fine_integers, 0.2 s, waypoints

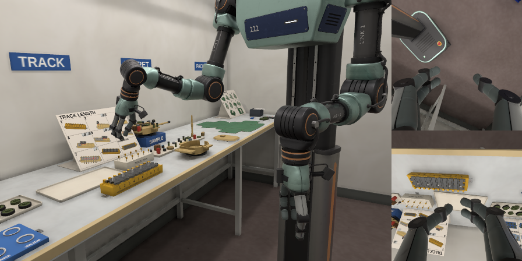R 482 -372 238, 5 -41 -91, 90 41 -14, 14, tips 0 -16 146, 12 15 147, -12 15 147. L 333 235 102, -4 0 -100, 65 76 -2, 62, tips 0 40 146, 12 -39 147, -12 -39 147. Base. Camera 861 568 441, -59 -78 -20, -80 61 -3
48188,-37234,23847,15053,24008,-4794,1400,0,-1614,14556,1151,1495,14662,-1152,1496,14662,33328,23495,10244,-10737,-29101,161,6153,0,3989,14578,1151,-3892,14686,-1152,-3856,14691,0,0,0

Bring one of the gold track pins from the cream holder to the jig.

45461,-42639,21577,17222,21053,-5097,1421,0,-1661,14571,1151,1508,14703,-1151,1508,14703,33345,23483,10244,-10738,-29099,158,6126,0,3985,14584,1152,-3808,14681,-1152,-3847,14698,-1,2,-1
